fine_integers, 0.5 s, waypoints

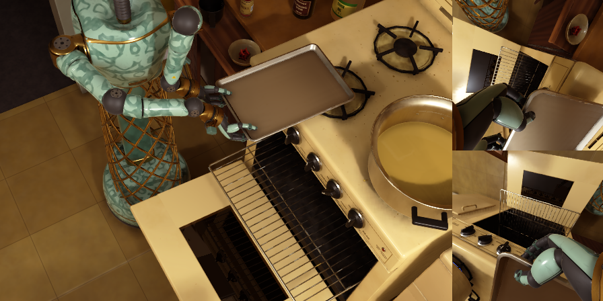R 432 264 704, 37 93 -1, -1 0 -100, 23, tips 13 22 104, 17 57 105, 4 59 105. L 281 247 706, 24 97 2, -1 -2 100, 0, tips 12 -38 101, 16 -48 104, 1 -48 104. Camera 1214 -192 2097, -46 22 -86, 36 93 4
43192,26414,70374,-15563,3023,-2936,2327,1308,2204,10366,1732,5711,10479,373,5872,10505,28139,24747,70633,2491,20622,21119,0,1246,-3793,10091,1589,-4832,10403,94,-4843,10403

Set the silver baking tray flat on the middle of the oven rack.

43211,26345,70259,-15563,3031,-2947,1068,1313,2687,10441,1730,4910,10532,375,4919,10515,28164,24725,70712,2460,20459,21255,0,1504,-6112,8776,1658,-2721,9357,378,-3593,9747
